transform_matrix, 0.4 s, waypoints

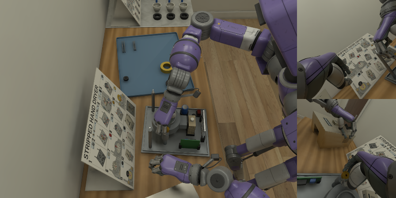R 505 17 127, -2 2 -100, 58 81 0, 20, tips 15 29 124, 24 63 125, 6 64 125, -10 42 56. L 546 204 172, 54 -20 -82, -77 28 -58, 12, tips 15 -33 124, 23 -60 125, 6 -60 125, -10 -40 66. Base. Camera 570 589 1027, 0 -63 -78, -100 1 -1
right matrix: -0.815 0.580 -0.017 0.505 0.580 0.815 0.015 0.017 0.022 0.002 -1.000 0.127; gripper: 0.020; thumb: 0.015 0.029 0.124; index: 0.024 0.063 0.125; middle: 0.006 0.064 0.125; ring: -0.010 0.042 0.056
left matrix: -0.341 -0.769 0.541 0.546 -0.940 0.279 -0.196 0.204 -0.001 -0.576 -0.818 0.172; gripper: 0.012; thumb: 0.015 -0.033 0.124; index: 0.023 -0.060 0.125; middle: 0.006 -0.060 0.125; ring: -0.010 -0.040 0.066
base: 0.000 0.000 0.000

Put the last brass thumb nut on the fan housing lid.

right matrix: -0.817 0.577 -0.018 0.506 0.577 0.817 0.014 0.015 0.023 0.001 -1.000 0.123; gripper: 0.005; thumb: 0.016 0.041 0.121; index: 0.023 0.058 0.124; middle: 0.006 0.060 0.123; ring: -0.010 0.043 0.056
left matrix: -0.341 -0.769 0.541 0.546 -0.940 0.279 -0.196 0.204 -0.001 -0.575 -0.818 0.172; thumb: 0.015 -0.033 0.125; ring: -0.010 -0.041 0.066
base: 0.000 -0.001 0.000
